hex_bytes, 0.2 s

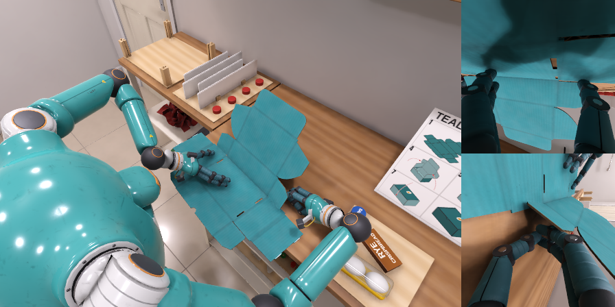R 161 763 458, -51 52 68, -32 -86 40, 0, tips 0 -3 144, 12 5 147, -12 5 147. L -75 767 592, 79 55 27, -36 6 93, 126, tips 0 75 146, 12 -74 147, -12 -74 147. Base. Camera 1646, -3 76 65, 100 4 0

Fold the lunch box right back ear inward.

8ED8807C0800800800FFF8008117F48007FA7F28007F47F7800800800800800800000800800800800800800800800800800800800
